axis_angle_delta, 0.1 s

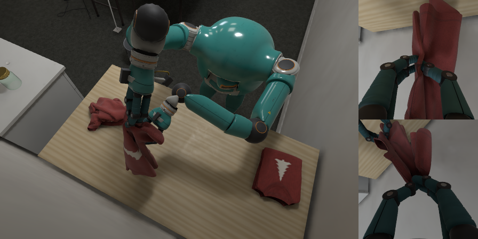R 654 -133 475, 62 0 -79, 49 79 38, 0, tips 0 -1 142, 12 -4 142, -12 8 147. L 632 -164 227, 83 -31 -46, 35 94 0, 0, tips 0 7 143, 12 -7 145, -12 -7 145. Base. Camera 812 75 950, -40 -19 -90, -44 90 1

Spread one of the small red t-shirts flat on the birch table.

right position: 0.0 0.0 0.1; rotation: 0.73 0.10 -0.68 1.0; thumb: 0.0 1.8 -1.2; index: 0.0 -0.9 -0.5; middle: 0.0 -2.2 -1.2
left position: 0.0 -0.2 -0.1; rotation: -0.83 -0.20 0.51 0.8; gripper: 0.0; thumb: 0.0 -0.6 -0.3; index: 0.0 0.4 -0.2; middle: 0.0 0.4 -0.2
base: 0.0 0.0 0.0
